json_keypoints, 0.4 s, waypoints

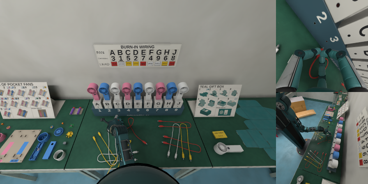R 559 150 63, 83 -4 -55, 23 -89 40, 2, tips 0 -12 150, 1 1 144, -12 7 150. Base. Head 0 46. Camera 111 0 813, 70 0 -72, 0 -100 0
{"arm": {"points": [458.8, 154.4, 128.9, 556.5, 159.5, 58.6, 561.4, 140.2, 67.4], "thumb": [0.0, -12.5, 150.3], "index": [1.5, 0.9, 143.9], "middle": [-11.6, 6.7, 150.5]}, "base": [0.0, 0.0, 0.000], "head": [0.001, 0.798]}

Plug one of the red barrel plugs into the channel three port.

{"arm": {"points": [481.7, 153.9, 129.1, 578.9, 158.2, 58.2, 583.5, 140.5, 66.2], "thumb": [-1.0, 7.5, 137.8], "index": [0.1, -1.9, 143.1], "middle": [9.0, -13.3, 132.0]}}
